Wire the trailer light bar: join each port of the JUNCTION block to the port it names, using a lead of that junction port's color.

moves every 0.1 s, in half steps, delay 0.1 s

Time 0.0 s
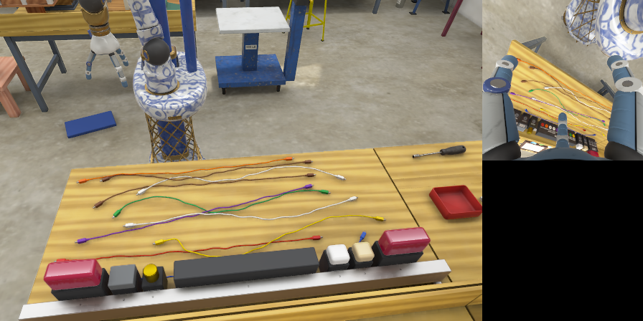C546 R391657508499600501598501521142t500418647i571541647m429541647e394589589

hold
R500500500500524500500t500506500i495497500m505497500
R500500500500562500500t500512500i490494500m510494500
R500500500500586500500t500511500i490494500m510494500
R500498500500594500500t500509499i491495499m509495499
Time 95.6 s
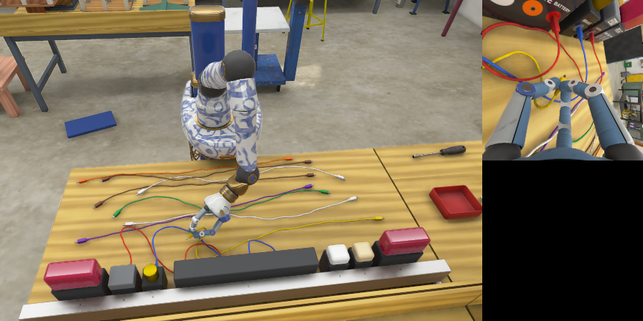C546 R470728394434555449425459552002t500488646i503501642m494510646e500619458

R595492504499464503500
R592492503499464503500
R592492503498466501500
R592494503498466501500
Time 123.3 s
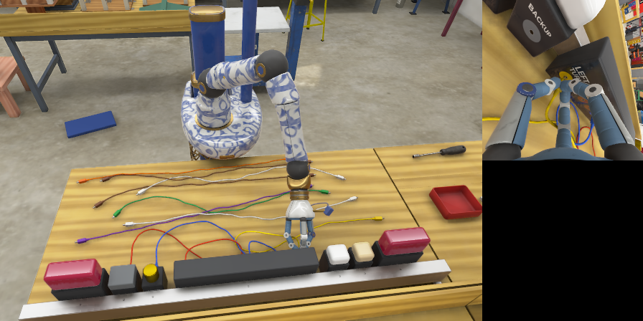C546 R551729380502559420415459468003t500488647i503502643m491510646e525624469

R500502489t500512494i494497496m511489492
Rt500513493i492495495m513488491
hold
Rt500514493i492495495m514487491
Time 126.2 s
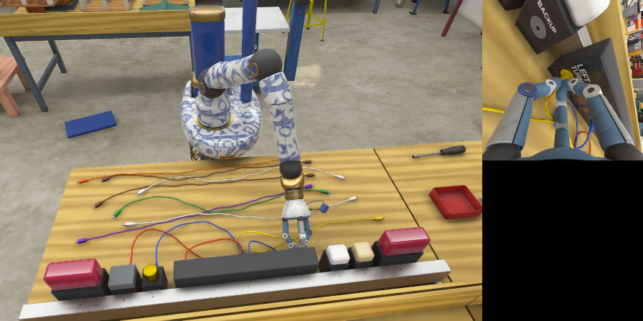C546 R550730381510560420418459459002t500489647i505502646m490504647e521622467

R500500494
R499500498t500503498i499500498m506499497
R500500500t500495499i508505500m498504498
R499496503t500489500i514508501m492507499
R497480516t500489500i514508501m491507499
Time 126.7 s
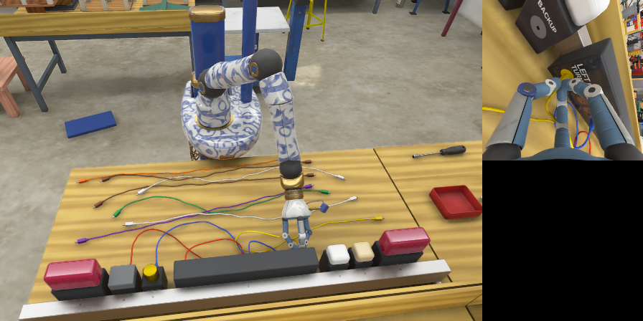C546 R550730381510560420418459459004t500488646i506503645m490505647e521622467

R496460536
R491448558
R489448574
R490458578500500500500
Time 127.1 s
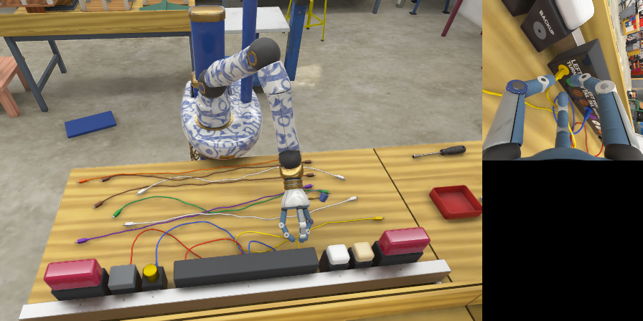C546 R549722388510559420418459460028t500478646i519511646m481511646e518614473

R492470571
R494484543
hold
hold
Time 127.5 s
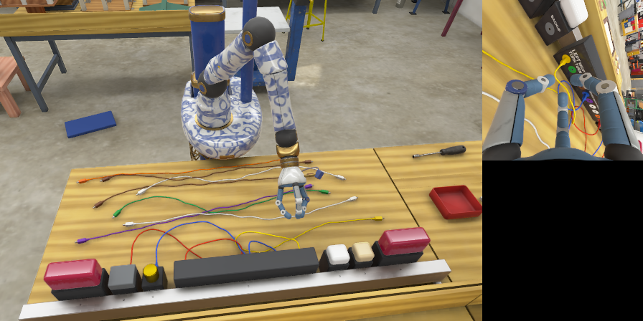C546 R547715402511559420418459459029t500477646i519511646m481512646e515606482

hold
R501500502
B500507500
B499517500
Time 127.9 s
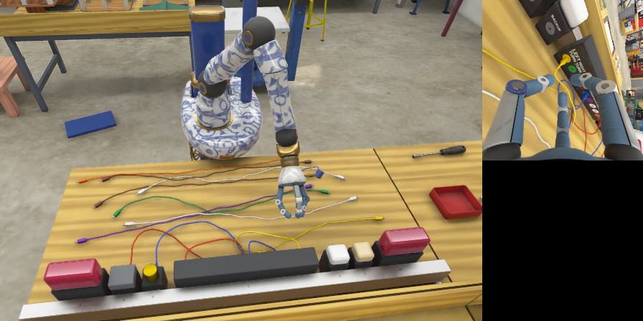C546 R547715402510559420418459460029t500477646i519511646m481512646e515606483

B498527500
B498532500
B498532500
B498525500
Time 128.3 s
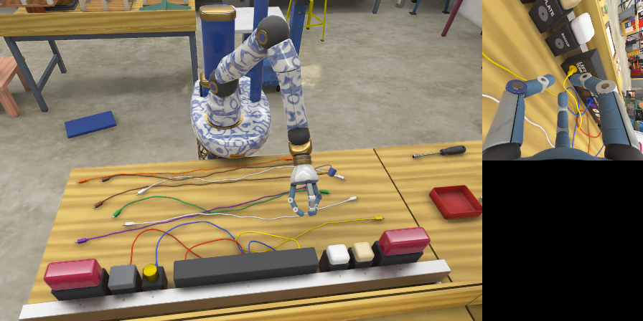C546 R561715405510559420418459460029t500477646i519511646m481512646e529606485

B499514500
hold
hold
hold
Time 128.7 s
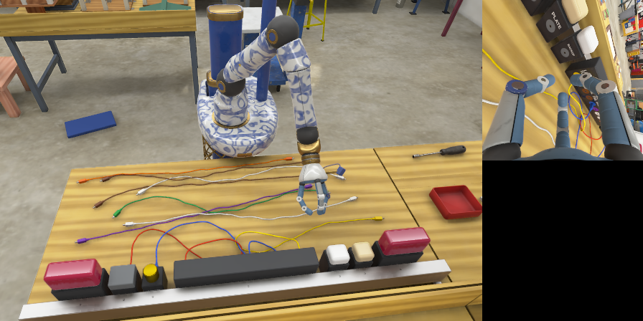C546 R564715406510559420418459460029t500477646i519511646m481512646e532606486

hold
R526504508498498501500
R547508513496492499500
R545510513491482499500
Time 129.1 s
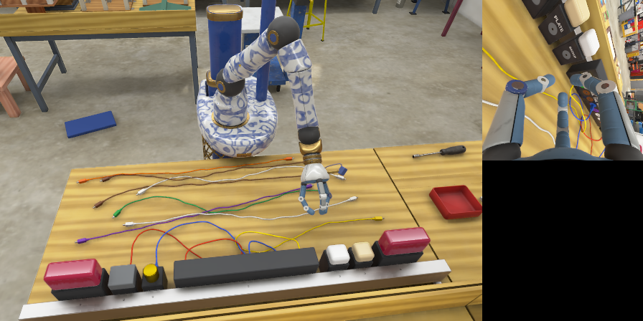C546 R568716407511558420419459459029t500477646i519511646m481512646e533606486

R531508510486474497500
R526506508485468495500
R526506508485466495500
R526508508485466495500
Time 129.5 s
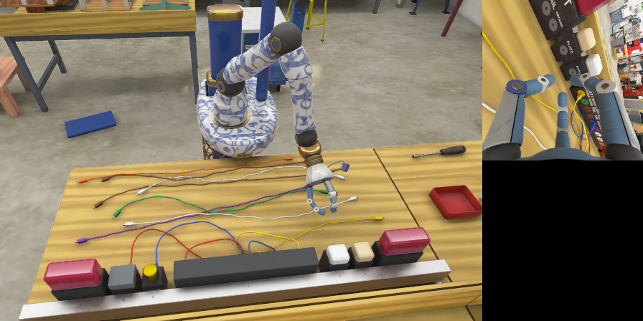C546 R576717409529550418427456447029t500477646i519511646m481512646e535610483

R528506507487466492500
R526508508489466493500
R528506507491464493500
R528506507494464494500
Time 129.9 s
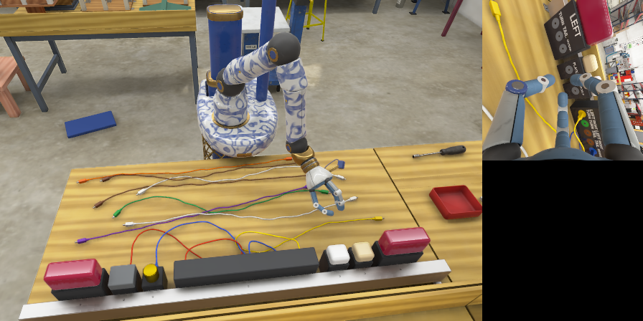C546 R583719411552541425440454434029t500477646i519511646m481512646e533614475

R527506505494464496500
R529506504495464498500
R529508502497464499500
R529508502501462502500e483514476
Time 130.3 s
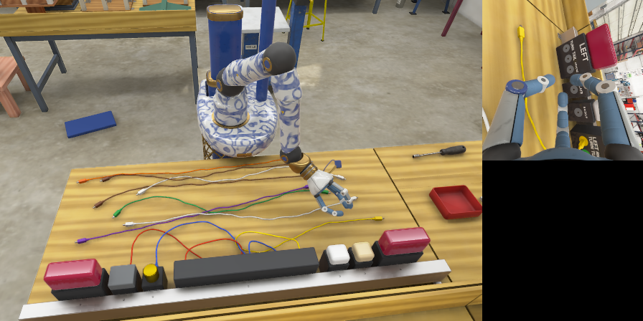C546 R591720413571536440458453422029t500477646i519511646m481512646e530618469

R530506502503462503500e484512480
R530508502502464506500
R530508502503464508500
R530508502503464509500
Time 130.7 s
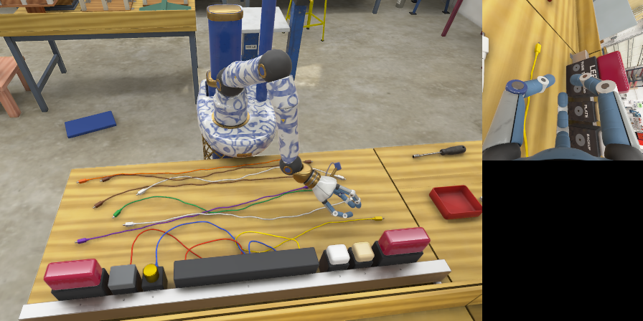C546 R598722415584539463483454413029t500477646i519511646m481512646e527621464

R530510500502466512500
R530510502503466514500
R529512502504466516500
R528514501502468516500
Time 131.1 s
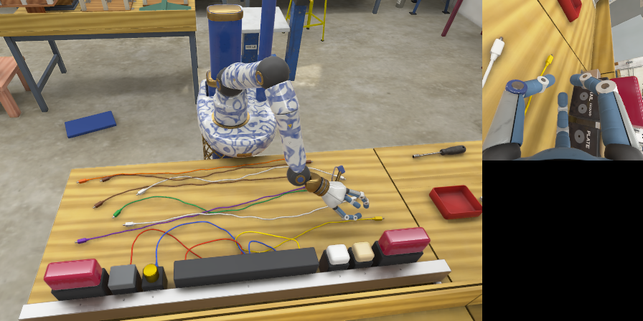C546 R605724416587548487510456411029t500477646i519511646m481512646e525624460

R528516501499470515500
R529522502498476513500
R527524503499484509500
R516514503499492504500
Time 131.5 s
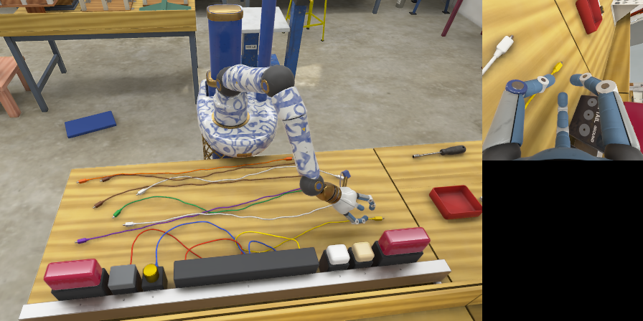C546 R611729416582557504532459415029t500477646i519511646m481512646e529630459

hold
hold
R500500500
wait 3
R520508503
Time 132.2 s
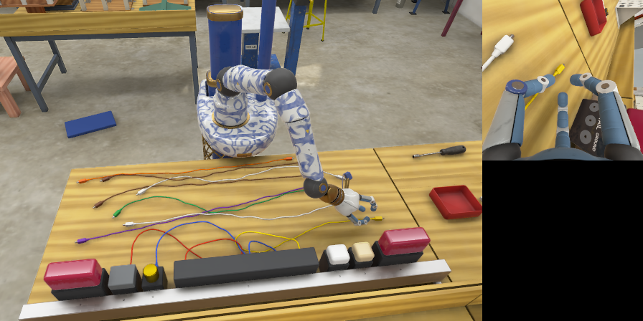C546 R612731417581558505535459416029t500477646i519511646m481512646e531632458

R543520506
R552528509
R550528508t500502500i498499500m501499500
R536526506501500497500t500508500i493496500m506496500
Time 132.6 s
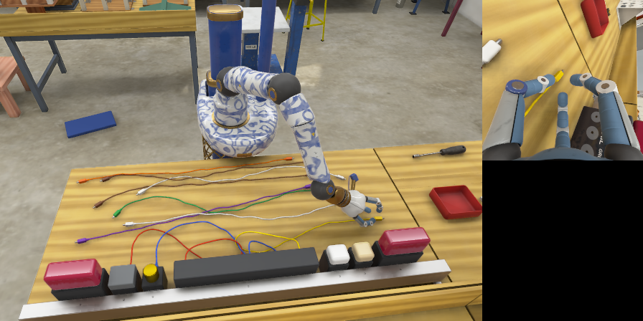C546 R620735418581558506535459416029t500477646i519511646m481512646e536637458

R520524501t500511500i490494500m509494500
R506518500t500510500m509494500
R501510502t500503499i496498498m503498499
R500508500t500504497i494497496m506496496
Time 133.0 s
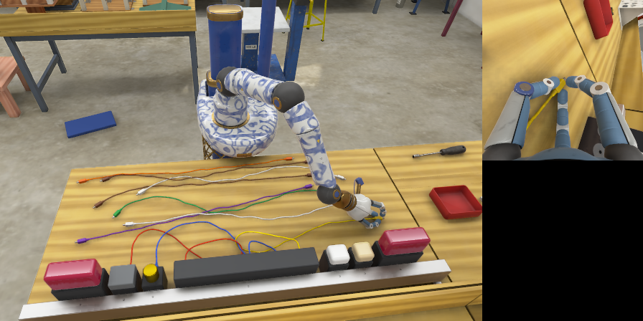C546 R625740419582557506535459415012t500487647i512507647m487508647e539643457

R500510500t500504497i495497496m506494495
R500510500t500505498i495497497m506493496
Ri497498499m505492497
R499508498t500503499
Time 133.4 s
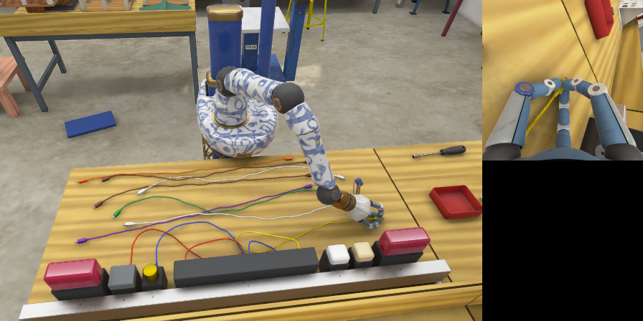C546 R625740419582557506534459415005t500489645i506503643m489510645e539644457

R499506498m504491497
R499496498
R499482498
R500462500
R499452503
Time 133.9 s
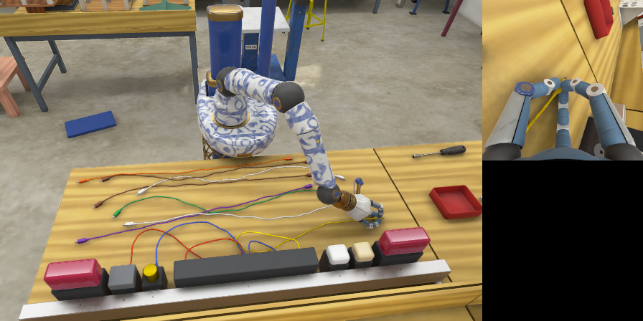C546 R625739418582557506534459415005t500488646i505503643m488508646e538642458

R500468500
hold
R500498500
hold
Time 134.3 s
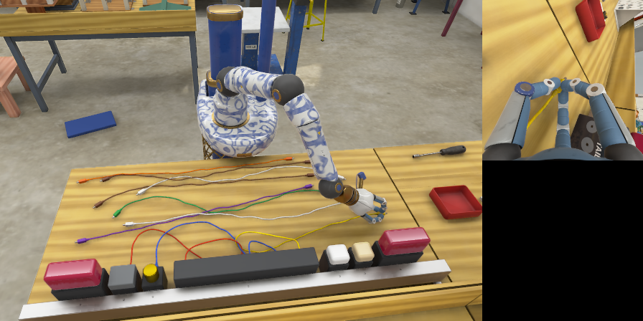C546 R625732418582557506535459415005t500488646i504503643m488508646e538638459

R500496500t500506498i498499499m507491496
R500476494t500510495i493496495m512488492
R500454487500502500500t500511494i493496495m513488491
R501458474499508496500t500512494i494496496m513487491
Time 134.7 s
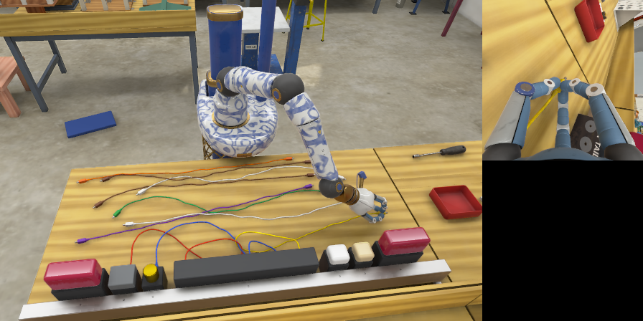C546 R625729418582557506534459415003t500488646i502501641m489508646e537635461

R503476463498516490500i495497497
R502490470499524485500
R499498485498530482500
R498502494498534482500t500510496i498499499m510488493
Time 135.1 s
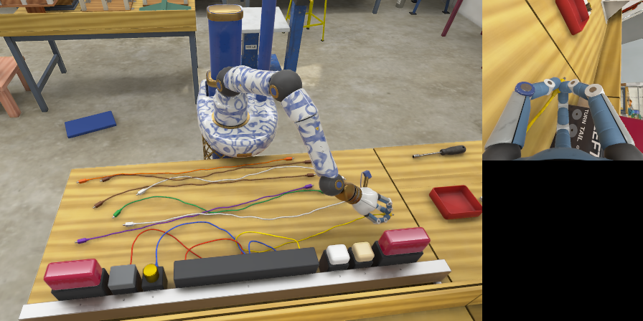C546 R626724411585552496522457413002t500488646i502501641m489508646e535634460

R499504496496534484500t500509496i499500500m509489494e507494508
R499504498495534485500t500508496m508489494
R501502497495536485500t500509495m509488493
R502502495495536487500t500510495i497498498m510487492
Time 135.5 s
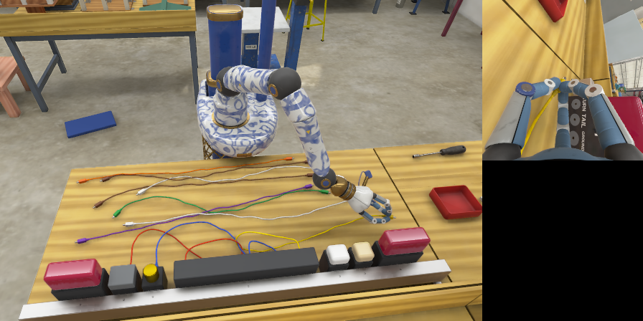C546 R626724410587540473494453412003t500488646i502501641m489508646e536633461

R502504495494538489500t500511494i496497497m512486491
R502504495495538491500t500512494i495497496m513486490
R504502494495538493500i495497497
R506502494499540496500m512485490
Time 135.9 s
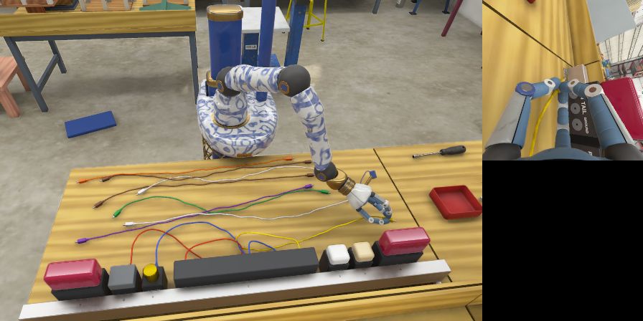C546 R626725408579533448467451419002t500488646i501501641m489507646e544634466

R507502495499540498500
R507500495502540499500
R506500494504540501500
R508502493507538502500
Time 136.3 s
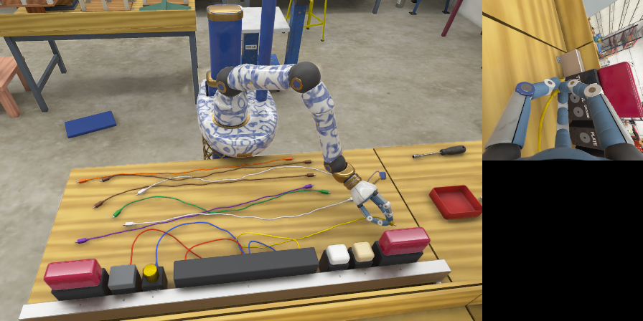C546 R626726405558532425442451435002t500488646i501500641m488507646e555636477

R511502494510538503500
R511500494512538504500
R508500493512536504500
R508500493513536502500
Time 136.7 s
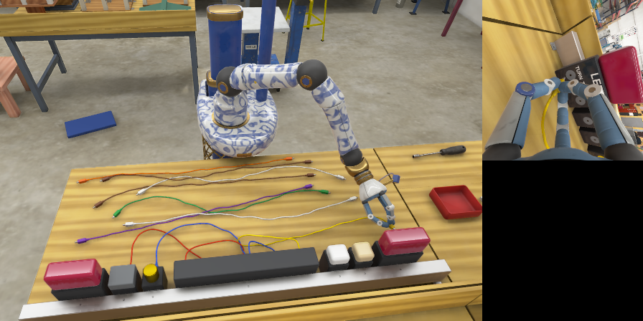C546 R626727403537538415429453448002t500488646i501500641m488507646e560638482

R509500490515534501500
R507508485513526502500
R503512478509518501500i497498497m512485490
R501508485504510501500
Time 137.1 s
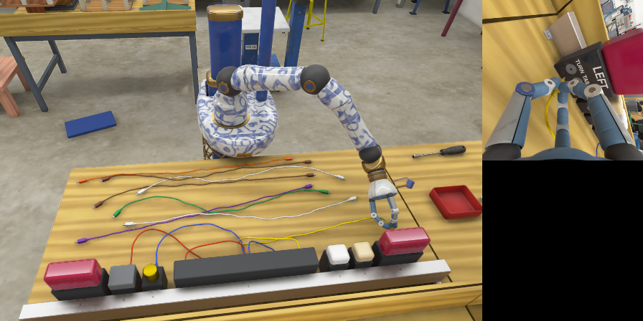C546 R627728400515547413419456461002t500488646i501500641m488507646e563644483

R501502496
hold
hold
Ri497499498
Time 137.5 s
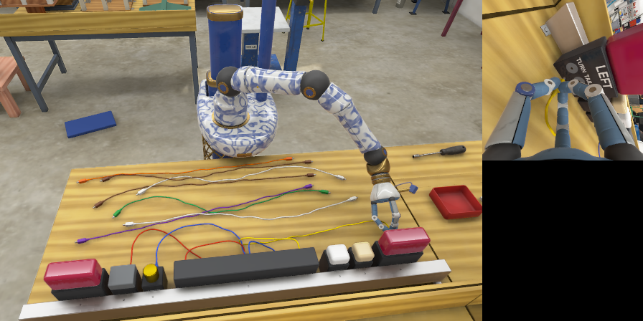C546 R627729399511549414417456464002t500488646i501501641m488507646e563647481

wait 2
R500498481504500499500
R501498461506502500500
R500500460507502502500
R499500468506500500500t500513493i498499499m512484490
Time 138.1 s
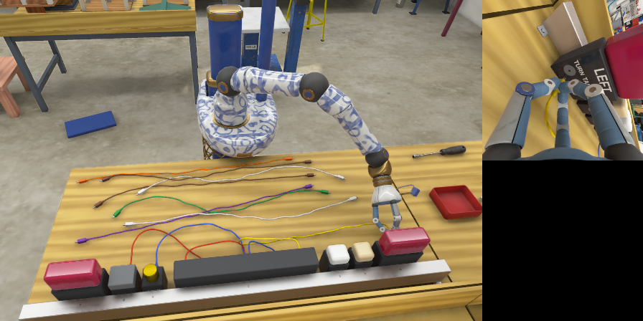C546 R627729395511551415417457464002t500488646i501501641m488507646e562649479

R499498479
R499500485
R502500489
R502498489
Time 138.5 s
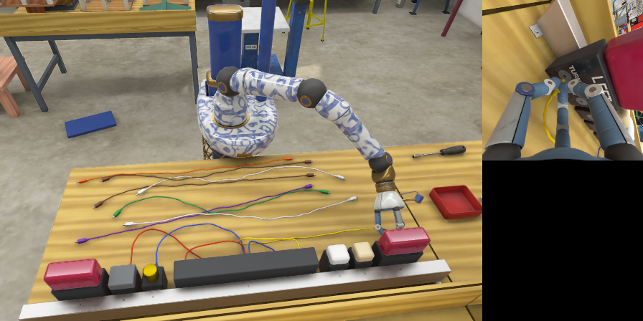C546 R627730389510554416417458463002t500488646i501501641m488507646e561651476

R500500489
R500500489
R498502490
R498502490
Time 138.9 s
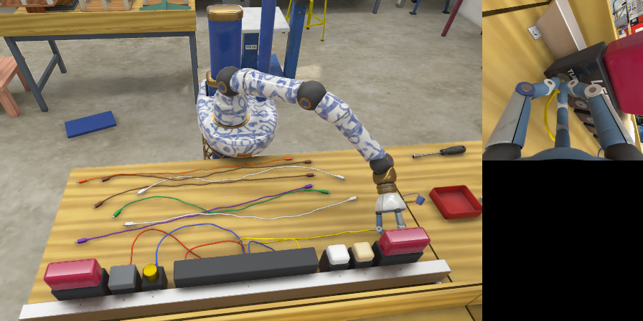C546 R628730388511554417417458462002t500488646i501501641m488507646e561653475

hold
Ri499500500
hold
hold
R499500496t500506497m507492496
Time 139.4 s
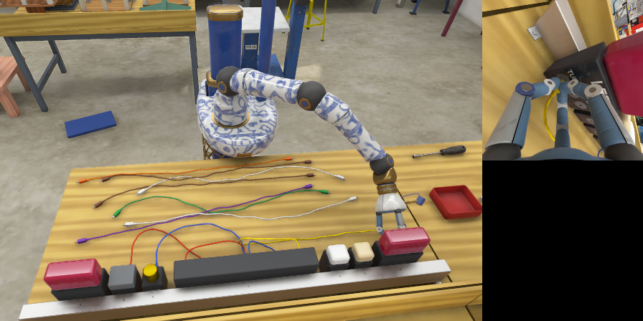C546 R628730388511554417417459462002t500488646i501501641m488506646e561653475

R500500500t500499500i500500499m501500500
R500500500i501500500m499500500
Rt500499500i502501500m499500500
Rt500498500i503502501m498500500
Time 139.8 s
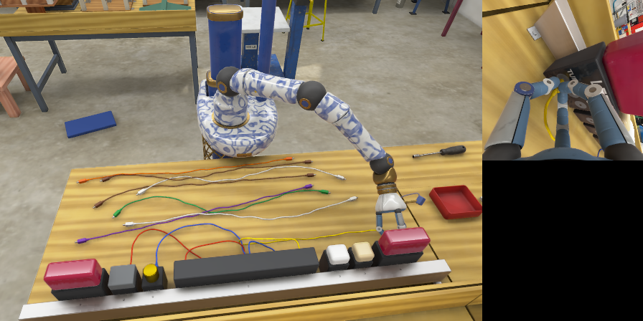C546 R628730388511554416417459463004t500486646i501501640m487507647e561653475

R501502502t500498500i503502501m498501500
R497508516t500497499i503502500m497501499
R496512529t500503500i506504505m500501500
R497506520t500504500i504503505m500501500
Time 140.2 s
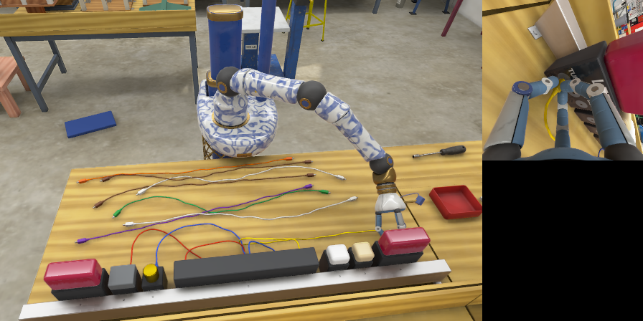C546 R628731389511554416417458463009t500484646i504502641m485508646e561652475

Ri503502505m499501501
Rt500505500i499499502
Rt500504500i497498500
R500498500t500504500i501500500
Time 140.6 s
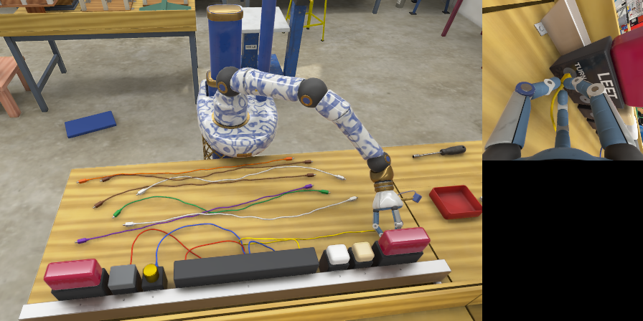C546 R627731392511554416417458463011t500488646i508505647m484509647e561651476

Rt500505500
R499496496t500505500
R499494492t500505497i492495496m508495496
R497494486t500503497
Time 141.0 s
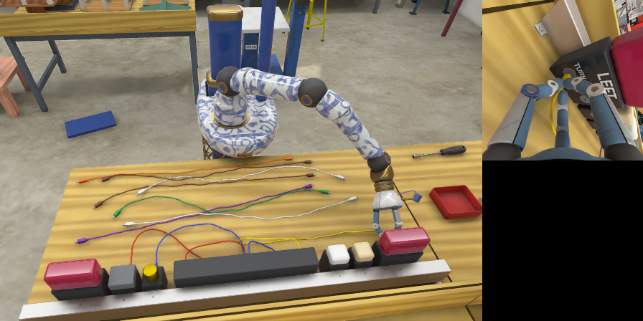C546 R627731392511554416417458463008t500493647i509505647m484509647e561651476

R495496481t500503497i491495496m508495496
R494498479i493496497
R494502479t500505498i493496497m508496497
Rt500507497i493496496m510496496
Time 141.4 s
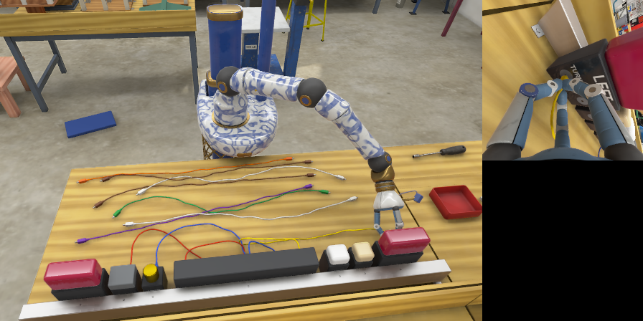C546 R627730390511554417417459462004t500492646i505502645m485507646e561651475

Rt500508497i492496496m511496496
Rt500509496i491495495m512495495
Ri490495494m513495494
Rt500511495i489494493m514494494
R495504481i488494493m515494493
Rt500512494i487493492m516493492
Rt500513493i486493491m517492491
R498506482t500514493i485492490m518492491
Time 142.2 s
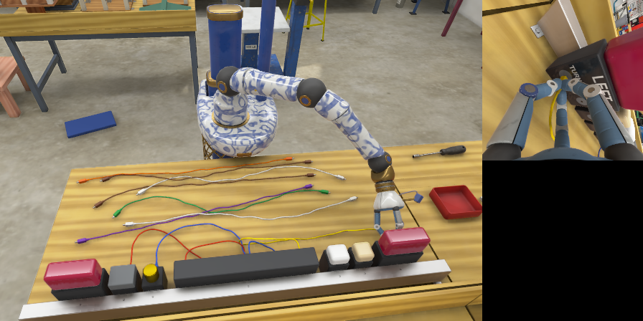C546 R627730390511554417417459462003t500492646i504501645m485506646e560651475

R498508482t500515492i485492489m519491490
R500510481i484491488m520491489
Rt500516491i483490487m521490488
Ri482490486m522490487
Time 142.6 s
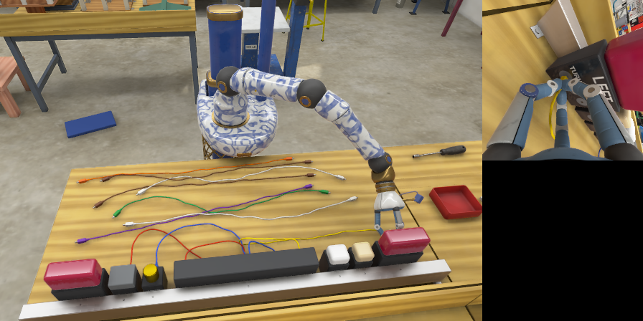C546 R628730389511554416417459462003t500492646i504502645m485506646e561652475

Rt500517490i481489485m523489486
Rt500518489i480489484m524489485
Rt500519489i479488483m525488485
Rt500519488i478488482m526487483
Rt500520488i477487481
Rt500521487i476487480m527486482
R498508482i476486479m528486481
R499508479t500522486i475486478m529485480
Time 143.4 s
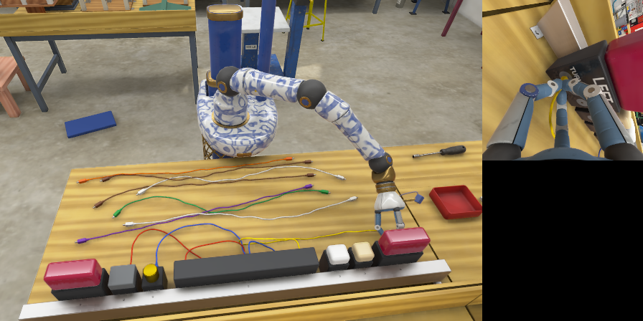C546 R628730389511554416417459463002t500493645i504502645m485506646e561652475

Ri474485477m530485479
Rt500523485i474484476m531485478
Rt500524484i473484475m532485477
Rt500525483i473483474m533485476
Ri472483473m534485475
Rt500526482i471483472m535484474
R496508482
R498504490t500517488i480488482m527488482
